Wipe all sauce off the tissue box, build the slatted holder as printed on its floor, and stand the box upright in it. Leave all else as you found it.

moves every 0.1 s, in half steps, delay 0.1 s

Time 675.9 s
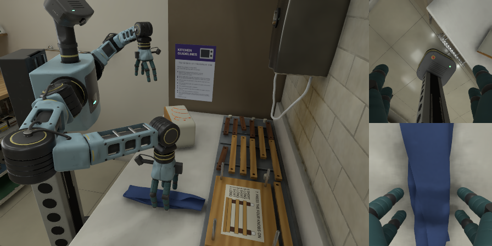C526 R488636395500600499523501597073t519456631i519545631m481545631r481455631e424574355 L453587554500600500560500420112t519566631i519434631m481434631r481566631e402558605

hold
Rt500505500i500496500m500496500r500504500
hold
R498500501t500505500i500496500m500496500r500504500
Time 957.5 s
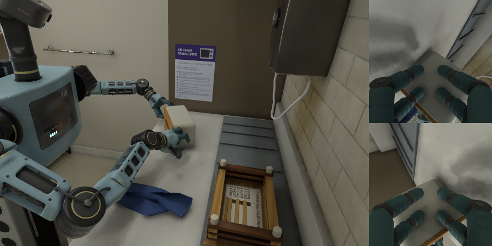C526 R501629463556541572451587488018t519483631i519517631m481516631r481483631e443611352 L485629528569545444562423515018t519517631i519483631m481483631r481517631e375598535

R487474484500502517500 L503468454498506516500
R482466463502504529500 L503458435497508529500
R476464444500504539500e515462456 L504454418498508540500
R473468436500506545500e512458451 L505458410497508546500m500501501r500502501
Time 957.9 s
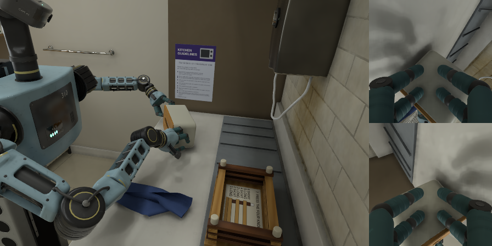C526 R500626458553547570442581489018t519483631i519517631m481517631r481484631e444609349 L485625523563552442570430514018t519517631i519483631m481482631r481516631e375594537

R472470434500506549500 L505462408497508548500
R472474438500506549500 L508466411496510550500
R473476442500506549500r500499501 L509470416496510550500m500501501r500502501e583460530
R476478446500508549500 L510474418498510551500
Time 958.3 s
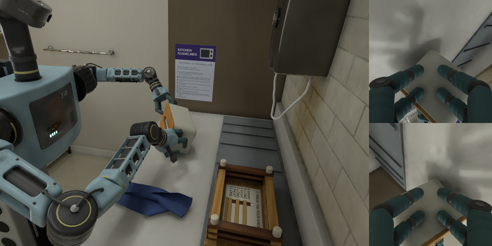C526 R497623446542561567423563491018t519483631i519517631m481517631r481483631e445603340 L486619512545565439587451511018t519517631i519483631m481483631r481517631e383585542

R476480450500508551500 L508478422498510551500
R477482455500508551500m500499501 L511482427498508551500
R478484457500508551500 L510486429498510551500
R479488464500508549500r500499501 L512492434498510551500r500501501
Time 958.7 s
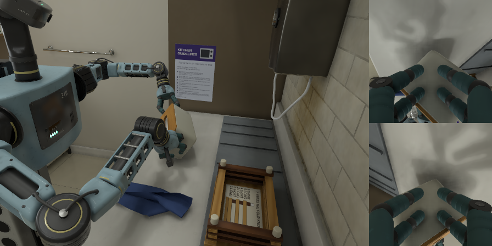C526 R493621436527572564408539495018t519483631i519517631m481517631r481483631e444599334 L487616502522574436597477507018t519517631i519483631m481484631r481518631e397579546

R481490467500508549500r500499501 L513496437496510550500
R483492472500508549500m500500501 L514500441497510548500m500499501
R483496476500508551500 L513504445499510549500r500500501
R484498481500508551500 L513508449499510549500m500498501
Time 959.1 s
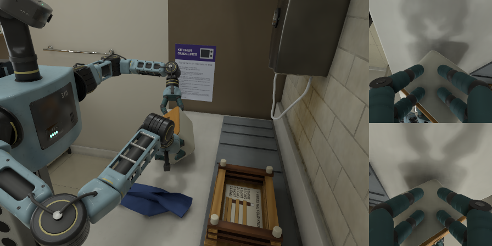C526 R491620428510577563401513500018t519483631i519517631m481516631r481483631e444597332 L489616495498575434600505503018t519517631i519483631m481484631r481518631e413574546

R485502484500508551500r500499500 L512512451498510551500
R485504488500508549500m500501501 L513516456498510551500r500499501
R488506493500508549500 L514522458498510551500
R488508498500510549500 L514526463497512548500m500497502
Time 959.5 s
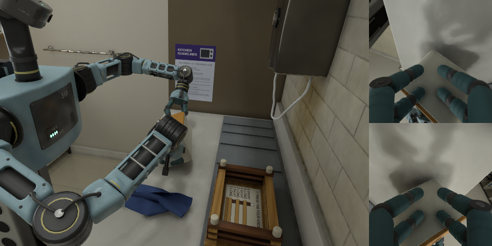C526 R489621424490578562401485504018t519483631i519517631m481516631r481482631e445597333 L491618490475571434595532498018t519517631i519483631m481484631r481518631e428570541

R491510501499510549500 L513528466497512548500
R492512505499510547500m500502502r500501500e509500527 L511530470497512546500m500497502r500499501e594508433
R493514508499508542500m500503502e514504537 L508530473497510542500m500496501
R494518510499506530500 L505528476497508529500r500498501
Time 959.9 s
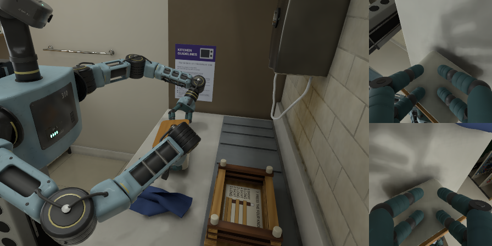C526 R488623421473574562409459509018t519483631i519517631m481516631r481482631e446597336 L494623488454560435582556493018t519517631i519483631m481485631r481518631e443570533

R494522510500504517500 L500528478
R492516503 L497518490500504506500m500496502
R491508495m500504502 L496508500500504500500m500496502
R494500489498500489500r500502500 L496498505501506485500
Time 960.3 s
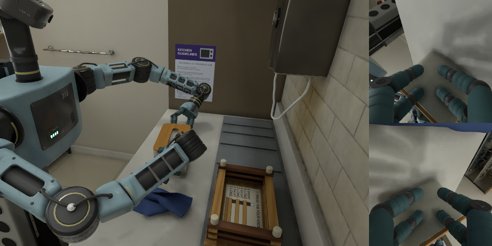C526 R487626421466571562414450511018t519483631i519517631m481516631r481482631e447598339 L495627488447555435576564491018t519517631i519483631m481483631r481517631e450573527

R494496487492498476500r500501500 L498494506503506469500
R496494488489498466500m500501500 L500492506505508459500m500498500
R497492492486498463500m500499499 L501490503507508453500m500501499r500501499
R497490497487498461500m500498499 L500490500508508452500m500503499
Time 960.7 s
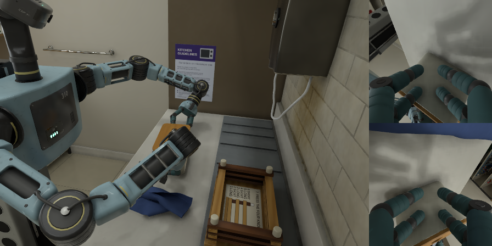C526 R487626420475577559408462512018t519483631i519517631m481519632r481483631e446598336 L495627489453563438585552489018t519517631i519483631m481480632r481516632e447571530

R499492497487498461500 L500490500508506450500
R496492499487498461500m500499499 L500490500508504450500m500502499
R496492499487498461500 L498490499508504450500
R496492499487498461500 L498490499508504452500
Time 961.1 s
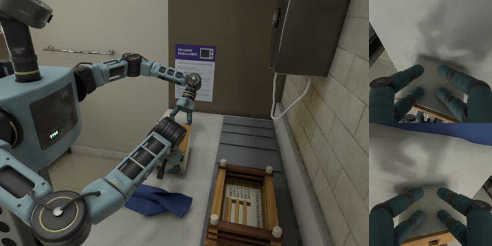C526 R487625419492585552402483513018t519483631i519517631m481517631r481483631e445595332 L496626489471577443595527488018t519517631i519483631m481483631r481517631e439569536

R496492499487500461500 L496490499508502452500
R496492499487500461500 L497490497508500450500
R496492500487500461500 L497490497510500450500
R496494499487500461500 L496490499510500450500
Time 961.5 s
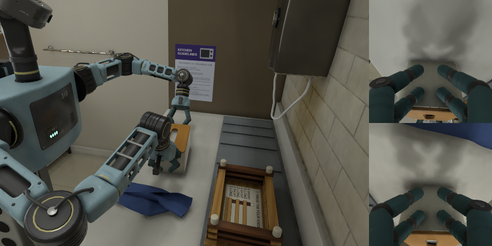C526 R488624419511588546401506513018t519483631i519517631m481517631r481483631e445593329 L496625489492585447599501488018t519517631i519483631m481483631r481517631e429570541

R496494499487502461500 L496490499508498450500
R496494499487502461500 L494492498508498452500
R496492500487502461500 L494492498508496452500
R496494500487502461500 L494490498508496452500
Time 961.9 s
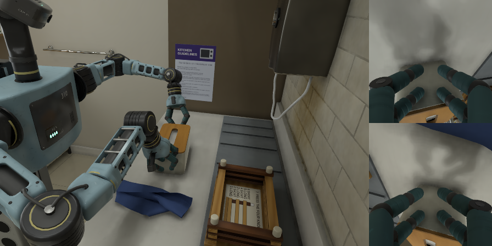C526 R488624419531587539405528512018t519483631i519517631m481517631r481483631e444591327 L496624489516586452596475488018t519517631i519483631m481483631r481517631e418572545

R496494499487504461500 L494490498507494453500
R496494499 L494492498505496465500
R496496499496502483500
hold
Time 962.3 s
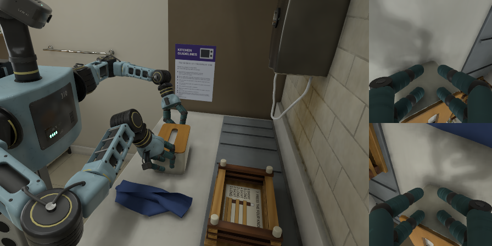C526 R488623419547582533412546511018t519483631i519517631m481517631r481483631e444591327 L496622489537581456588454489018t519517631i519483631m481483631r481517631e407575546

hold
hold
hold
R496502499501498492500 L496502499496502488500e484514498
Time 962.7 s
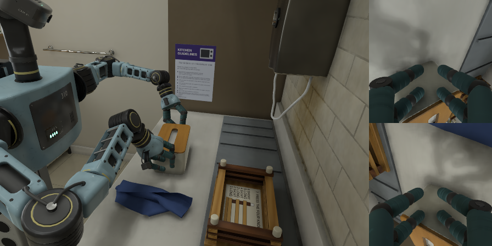C526 R488623419549581533413548511018t519483631i519517631m481517631r481483631e444591327 L496622489539581456587452489018t519517631i519483631m481483631r481517631e406575546

R496506499499498485500 L496508499490504477500
R496510499500498478500 L496512499484506468500
R496512499501498475500 L496514499483508466500
R496514499501498475500 L498514499484510464500
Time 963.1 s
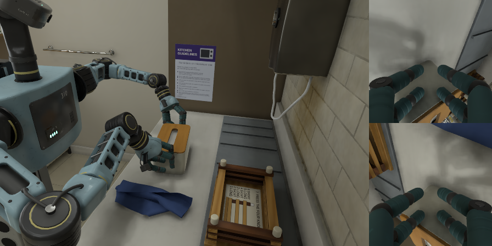C526 R488624419555577533417555510018t519483631i519517631m481517631r481483631e444592327 L496624489547573450581442490018t519517631i519483631m481483631r481517631e401578546

R498512499501498475500 L499514497486510465500
R498508506501498481500 L498510493490506475500
R499504513 L497504486495502485500
R499502519 L494500481
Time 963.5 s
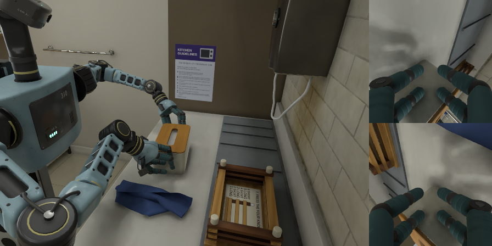C526 R488625420564569534424565510018t519483631i519517631m481517631r481483631e442594325 L497626488556560443569428491018t519517631i519483631m481483631r481517631e395580546

R502498518500500500500 L495496479
R502486511501500509500r500499500 L498486484502500507500
R502474511504498517500 L500474483502502518500
R505468510506498528500 L502470484501502530500
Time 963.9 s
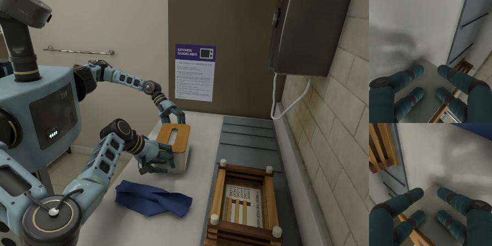C526 R489625421563570533423564510018t519483631i519517631m481517631r481484631e443595327 L497625487556561443569428491018t519517631i519483631m481483631r481517631e395580545

R505470510507498537500m500500501 L503470482504502540500
R505472508509500544500 L503474482504500545500
R505476510509500549500 L505478482506500547500r500501501
R505478510511500549500r500498501 L502482484505500549500m500501501
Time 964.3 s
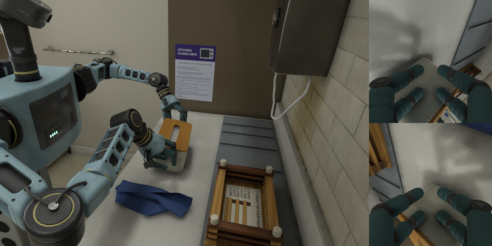C526 R489621421547581535412547511018t519483631i519517631m481517631r481484631e445592328 L497621487542572445582444490018t519517631i519483631m481482631r481516630e402577546

R503480510511500549500m500500501 L502484484506502552500r500501501
R501482509511500549500 L500486483506502552500
R501486509509500549500r500498501 L499488480506500552500
R501490509511500549500 L498492482505500549500
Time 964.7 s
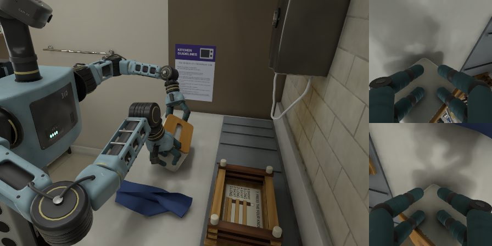C526 R490619421524589538403521512018t519483631i519517631m481517631r481484631e447590331 L498619487520583447594469488018t519517631i519483631m481484631r481517631e414573545

R499492508511500549500r500498501 L496494481505500549500
R499496508511502549500 L494498481505500549500e580470469
R497498507509502549500 L494500481507502550500m500499501
R496500509509502549500 L494502481507502550500
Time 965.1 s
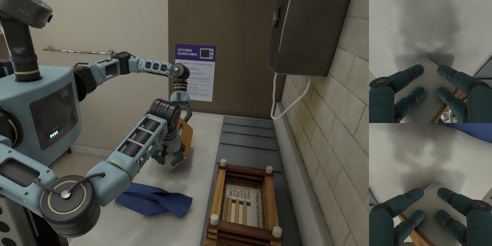C526 R490619420499591541401493512018t519483631i519517631m481516631r481483631e449589336 L498619487498587450599496488018t519517631i519483631m481484631r481518631e426570542

R494504510509502549500 L492504482507502550500m500498501
R492508510511502549500 L490506481505500549500m500497501
R492510510511502549500r500498500 L488510481505500549500r500498501
R490514509509502549500 L488512481505500549500r500498500
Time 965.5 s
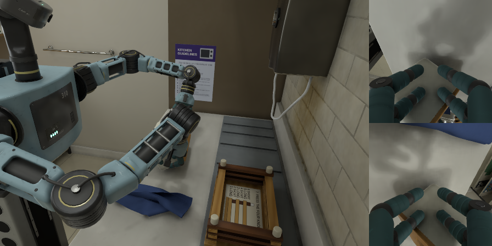C526 R489620420475586544407466512018t519483631i519517631m481516631r481483631e450590341 L497620486474584453597523488018t519517631i519483631m481485631r481518631e437566537

R488516508509502549500m500502500 L486516480505502549500m500496501
R488518508509502549500 L486518480505502549500r500498500
R488520508509502549500m500503501 L484520479505502549500m500496501
R486522508508502546500 L484522481505502549500m500496501r500498500
